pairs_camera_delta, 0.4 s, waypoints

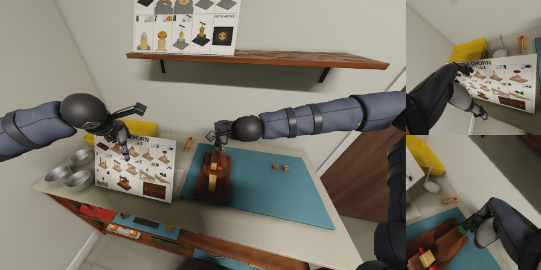R 66 24 574, -7 61 79, -30 -77 57, 0, tips 21 44 80, 17 47 124, 7 44 75, -10 40 66, -23 39 60. L -270 39 480, 0 78 63, 41 57 -71, 96, tips 15 13 123, 24 -106 124, 6 -106 125, -10 -40 66, -21 -39 59. Base. Camera 648, 0 -78 -63

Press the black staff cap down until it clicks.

R: position x=+2 y=+4 z=+4 rotation rx=-1.1 ry=+0.4 rz=-0.3 thumb thumb_x=+1 thumb_y=+1 thumb_z=+0 index index_x=+0 index_y=+1 index_z=+1 middle middle_x=+0 middle_y=-1 middle_z=+1 ring ring_x=+0 ring_y=+0 ring_z=+0 little little_x=+1 little_y=-1 little_z=+0 | L: position x=+0 y=-1 z=+3 rotation rx=-0.2 ry=+0.0 rz=+0.0 thumb thumb_x=+0 thumb_y=+0 thumb_z=+0 index index_x=+0 index_y=+1 index_z=+0 middle middle_x=+0 middle_y=+0 middle_z=+0 ring ring_x=+0 ring_y=+0 ring_z=+0 little little_x=+0 little_y=+0 little_z=+0 | base forward=+0 left=+0 turn_left=+0.0
